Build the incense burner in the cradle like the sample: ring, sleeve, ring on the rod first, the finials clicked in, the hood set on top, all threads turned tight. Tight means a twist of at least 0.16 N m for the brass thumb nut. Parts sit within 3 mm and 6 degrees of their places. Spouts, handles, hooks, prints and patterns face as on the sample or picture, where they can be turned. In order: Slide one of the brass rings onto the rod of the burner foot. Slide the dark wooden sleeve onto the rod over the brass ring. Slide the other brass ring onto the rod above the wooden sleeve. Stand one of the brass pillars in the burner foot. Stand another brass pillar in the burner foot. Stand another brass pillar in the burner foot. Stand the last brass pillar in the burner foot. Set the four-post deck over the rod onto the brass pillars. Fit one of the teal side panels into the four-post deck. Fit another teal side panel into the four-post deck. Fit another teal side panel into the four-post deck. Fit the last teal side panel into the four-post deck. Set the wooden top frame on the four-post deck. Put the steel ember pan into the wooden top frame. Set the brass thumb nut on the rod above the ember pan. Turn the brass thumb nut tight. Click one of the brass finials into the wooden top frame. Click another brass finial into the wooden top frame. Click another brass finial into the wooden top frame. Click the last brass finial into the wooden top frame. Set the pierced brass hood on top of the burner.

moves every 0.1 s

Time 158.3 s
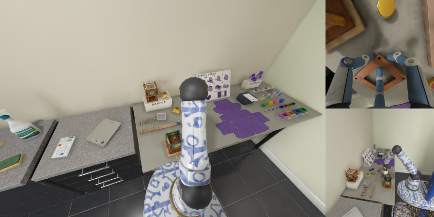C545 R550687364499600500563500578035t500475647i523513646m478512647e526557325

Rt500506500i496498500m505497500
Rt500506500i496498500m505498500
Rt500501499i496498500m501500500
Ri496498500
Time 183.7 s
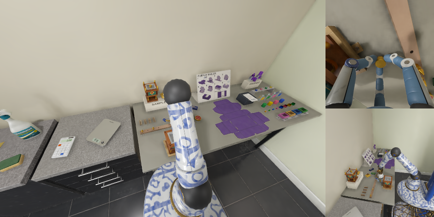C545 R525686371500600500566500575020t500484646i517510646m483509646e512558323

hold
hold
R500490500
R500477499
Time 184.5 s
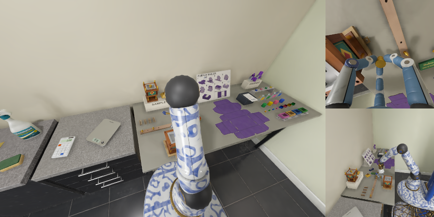C545 R525662369500600501566500575020t500484646i517509646m484509646e513547310

R498440486499498499500
R498443481499495499500
R497456479499484500500
R498469480500472500500
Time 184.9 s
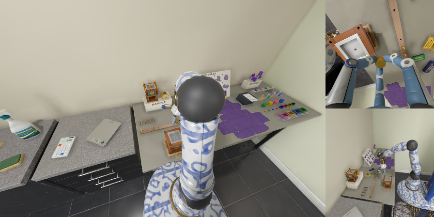C545 R524641362500600501553500585020t500484646i517509646m484509646e519538292

R497481484500465500500
R497488486500464499500
R498493488499464499500
R498494488500464500500
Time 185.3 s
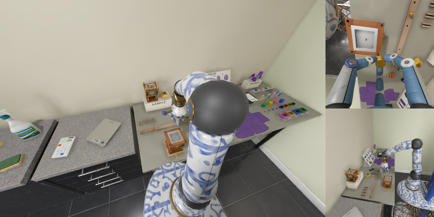C545 R523636356501600501504499600020t500484646i517509646m484509646e524536283

R498495486500464500500
R498495484500464500500
R497497482500465499500
R497500480500467499500
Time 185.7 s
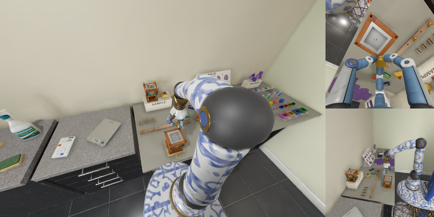C545 R522635349501600502454498589020t500484646i517509646m484509646e527534276

R496512477500474500500m516493492
R496523477499484500500
R498524485499493500500
R499519494
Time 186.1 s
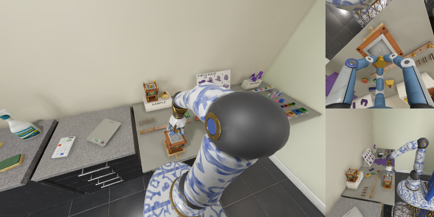C545 R520643341501600502437499577020t500484646i517509646m484510646e529534273

R500512499
R500506500
Rt500511495i484492491
hold
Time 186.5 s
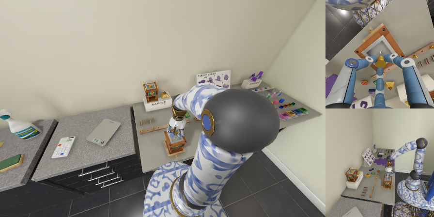C545 R520645341501600502437499578020t500484646i517509646m484510646e528534275

hold
hold
hold
R501506500
R501512499500500501500
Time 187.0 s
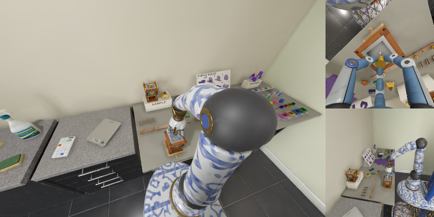C545 R521647341500600501437499578020t500484646i517509646m484510646e528534276

R501513500
R500511500
hold
hold
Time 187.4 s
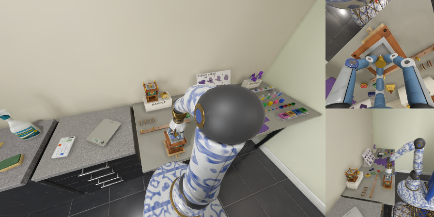C545 R521651341500600501437499578020t500484646i517509646m484510646e526535278

R500500500
hold
hold
R500502500
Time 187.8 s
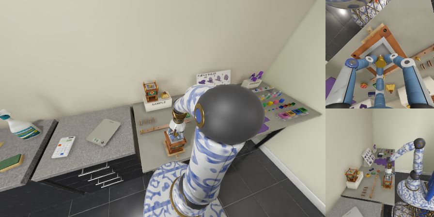C545 R521651341500600502437499578020t500484646i517509646m484510646e526535279

R500504500
R500505500
R500504500
R500504500
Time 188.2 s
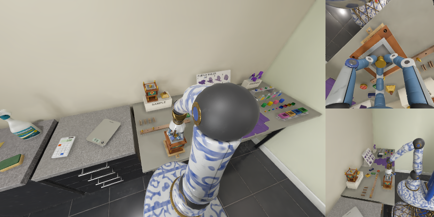C545 R521653341500600501437499578020t500484646i517509646m484510646e525535280

R500504500
R500500500
hold
hold
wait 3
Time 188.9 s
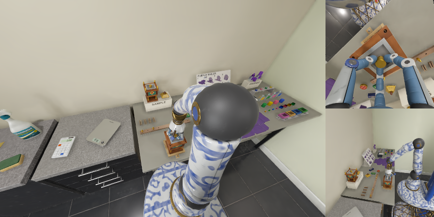C545 R521653341500600501437499578020t500484646i517510646m484510646e525535280

R499500502499516500500
R499500503498534500500i482492491m517491491
R499500503498548500500
R499500502499555500500
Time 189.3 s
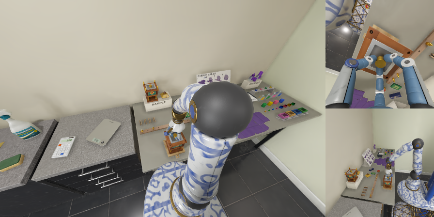C545 R520653341500600499482501598020t500484646i517509646m484509646e524535282

R500500501500559500500
R500500501500560499500
R500500501500560499500
R500500502500559499500
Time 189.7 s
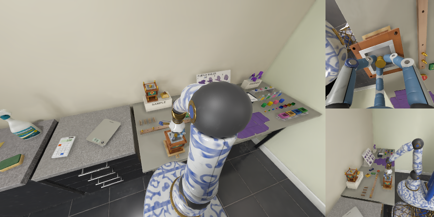C545 R520653341500600499562501578020t500483646i517509646m484509646e524535282

R500500501500560500500
R500500501500560500500
R500500501500560499500
R500500501500560499500
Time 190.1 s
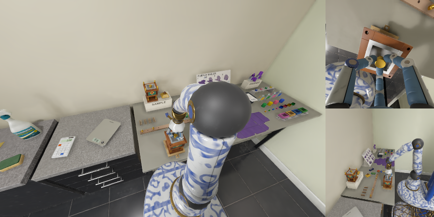C545 R520653341500600499600500504020t500484646i516509646m484509646e524535282

R500500501500559499500
R501500501500559499500t500509496i487494494m513494494
R501500500499556499500t500503499i495498498m505498498
R500500500500553500500t500499500i501500500m499500500
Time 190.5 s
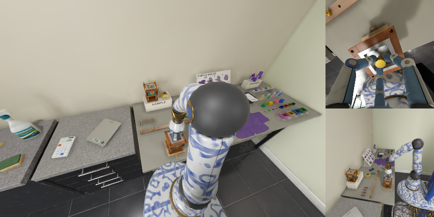C545 R520653342500600499571500429021t500483646i517509646m483510646e523535282

R500500500500544500500t500499500i501501500m499501500
R500500499500533500500t500498500i501501500m498501500
R500501500499518499500t500498500i501502500m498501500
Rt500496500i502502500m497501500
